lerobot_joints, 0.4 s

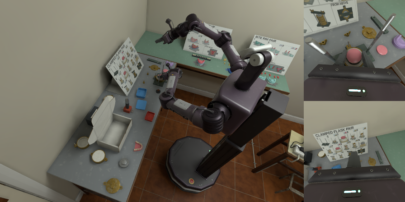R joints 106 33 -75 84 -75 -20 -56, 684 -111 388, 75 17 -64, 22 -98 0, 0. L joints 68 -4 -85 66 -37 -59 -65, 633 -156 63, 76 -10 -64, -14 -99 0, 48. Torso joints 679. Base. Camera 77 768 1039, 35 -52 -78, -77 -64 8
{"right_j1.pos": 106.3, "right_j2.pos": 33.3, "right_j3.pos": -75.0, "right_j4.pos": 83.9, "right_j5.pos": -74.8, "right_j6.pos": -19.6, "right_j7.pos": -56.2, "right_grip.pos": 0, "left_j1.pos": 67.9, "left_j2.pos": -3.8, "left_j3.pos": -85.1, "left_j4.pos": 65.6, "left_j5.pos": -36.9, "left_j6.pos": -59.4, "left_j7.pos": -65.4, "left_grip.pos": 43, "t1.pos": 679.3, "forward.pos": 0.0, "left.pos": 0.0, "turn_left.pos": 0.0}

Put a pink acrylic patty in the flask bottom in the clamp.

{"right_j1.pos": 106.3, "right_j2.pos": 33.3, "right_j3.pos": -75.1, "right_j4.pos": 83.8, "right_j5.pos": -74.8, "right_j6.pos": -19.6, "right_j7.pos": -56.3, "right_grip.pos": 0, "left_j1.pos": 67.8, "left_j2.pos": -3.7, "left_j3.pos": -85.5, "left_j4.pos": 65.6, "left_j5.pos": -36.5, "left_j6.pos": -59.1, "left_j7.pos": -65.4, "left_grip.pos": 34, "t1.pos": 679.3, "forward.pos": 0.0, "left.pos": -0.1, "turn_left.pos": 0.0}
